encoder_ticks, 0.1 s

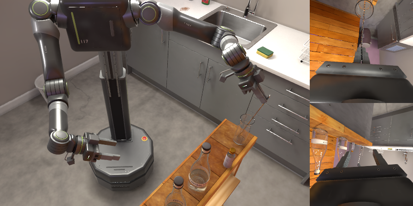R joints 50 -5 48 63 -87 -95, 617 91 112, -13 88 -46, -95 -25 -20, 70. L joints 19 73 97 -146 93 -116, 517 654 273, 35 60 -71, -87 50 -1, 3. Torso joints 915. Camera 1189 223 937, -71 3 -71, 3 100 0
2615,1989,2597,2769,1058,969,70,2268,2873,3154,386,3102,729,3,915

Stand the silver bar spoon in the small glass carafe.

2615,1989,2597,2769,1057,969,70,2270,2875,3154,388,3102,728,0,915
